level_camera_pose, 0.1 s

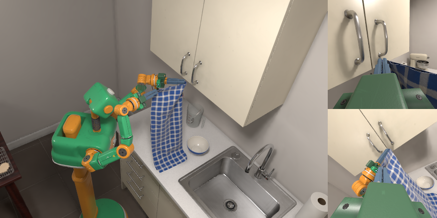R 21 1014 1173, 68 9 73, 49 68 -55, 3. L 171 1016 1274, 98 -13 -17, -17 0 -99, 2. Camera 1597, 5 69 72, 100 -7 0
R505754543568509573549568445003 L543754569598487483483500401002

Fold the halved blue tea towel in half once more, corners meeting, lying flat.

R502764552560516579550570448000 L539765577599499484484500401000
